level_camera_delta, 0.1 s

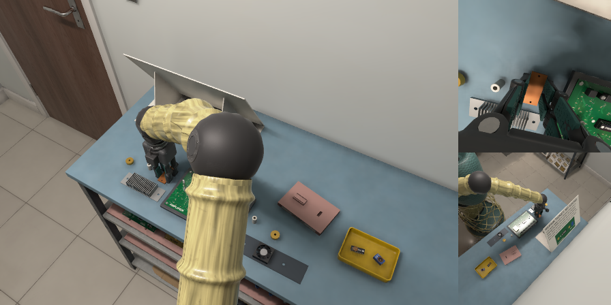R -223 979 681, 0 100 0, 87 0 -50, 28. Base. Camera 997, -2 79 61, 100 3 0

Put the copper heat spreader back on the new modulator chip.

R500495500500500500494 B500500500
